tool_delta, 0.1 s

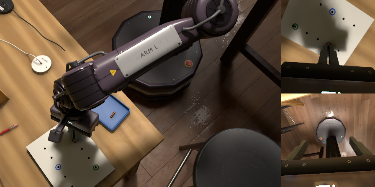R -65 481 658, 0 100 0, -57 0 82, 110. L -133 758 186, -10 96 -25, -90 2 43, 4. Camera 791, 5 92 38, 100 -6 0

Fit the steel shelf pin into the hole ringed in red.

R500500500500500500500 L500500501500500500514
